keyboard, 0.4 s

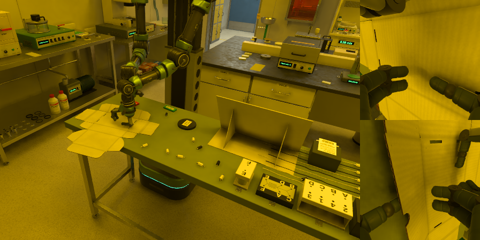R -288 732 1279, -16 87 -47, -28 -50 -82, 34, tips 0 -27 130, 12 25 130, -12 25 130. L -318 746 1169, -51 84 19, 78 54 -33, 30, tips 0 22 126, 12 -25 130, -12 -25 130. Base. Camera 1608, 2 52 85, 100 -4 0

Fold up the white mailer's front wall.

R> a5 r29 s15 x1 thumb 0 1 -1 L> z26 thumb 0 1 0
